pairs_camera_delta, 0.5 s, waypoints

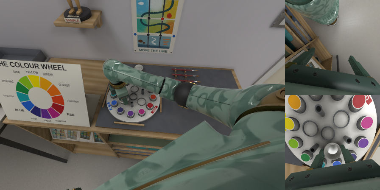R -96 17 674, 7 55 83, 38 76 -53, 52. L -327 459 560, -3 49 87, -77 54 -33, 110. Base. Head -30 55. Camera 1428, 0 -57 -82

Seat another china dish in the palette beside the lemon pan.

R: position x=+1 y=-4 z=-4 rotation rx=+0.2 ry=+0.1 rz=-0.4 grip=+15 | L: position x=+0 y=+0 z=+0 | base forward=+0 left=+0 turn_left=+0.0 | head pan=+0.1 tilt=+0.0
